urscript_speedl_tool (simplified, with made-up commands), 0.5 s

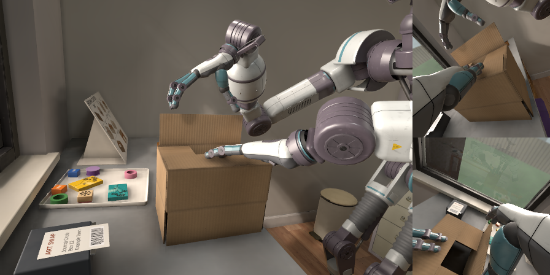R 7 96 700, 3 99 -17, -95 -3 -32, 119, tips 21 -34 140, 30 150 140, 6 151 141. L 115 252 514, -19 96 19, 67 27 -70, 35, tips 73 -128 92, 37 -177 120, 6 -190 125. Base. Camera 1177, 2 25 97, 100 -7 0

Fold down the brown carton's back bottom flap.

right: speedl(in_tool([-0.077, 0.000, 0.042, -0.07, 0.50, 0.01]), a=5)
right: rq_move(0)
right: set_thumb([0.000, 0.000, 0.000])
right: set_index([0.000, 0.000, 0.000])
right: set_middle([0.000, 0.000, 0.000])
left: speedl(in_tool([0.000, 0.000, 0.000, 0.00, 0.00, 0.00]), a=5)
left: rq_move(212)
left: set_thumb([0.000, 0.000, 0.000])
left: set_index([0.000, -0.005, -0.005])
left: set_middle([0.000, 0.000, 0.000])
set_base([0.000, 0.000, 0.000])
